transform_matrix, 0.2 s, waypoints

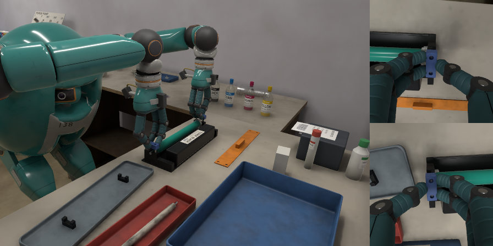R 528 -80 65, 3 4 -100, -1 100 4, 9, tips 0 -13 145, 12 13 146, -12 13 146. L 529 178 65, 2 -3 -100, 2 100 -3, 9, tips 0 13 145, 12 -13 146, -12 -13 146. Camera 910 -567 379, -47 79 -39, 85 52 5
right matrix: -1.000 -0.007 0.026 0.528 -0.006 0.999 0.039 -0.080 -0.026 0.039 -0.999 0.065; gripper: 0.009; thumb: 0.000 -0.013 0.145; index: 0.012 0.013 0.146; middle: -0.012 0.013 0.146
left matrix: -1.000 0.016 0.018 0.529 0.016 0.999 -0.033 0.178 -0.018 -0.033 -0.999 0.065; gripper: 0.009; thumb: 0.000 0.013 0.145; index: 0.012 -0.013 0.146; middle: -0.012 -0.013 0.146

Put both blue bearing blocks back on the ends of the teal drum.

right matrix: -1.000 -0.007 0.026 0.528 -0.006 0.999 0.039 -0.081 -0.026 0.038 -0.999 0.059; gripper: 0.000; thumb: 0.000 0.001 0.139; index: 0.012 0.002 0.142; middle: -0.012 0.001 0.141
left matrix: -1.000 0.017 0.017 0.529 0.016 0.999 -0.033 0.180 -0.018 -0.032 -0.999 0.059; gripper: 0.000; thumb: 0.000 0.000 0.139; index: 0.012 -0.002 0.142; middle: -0.012 -0.003 0.142
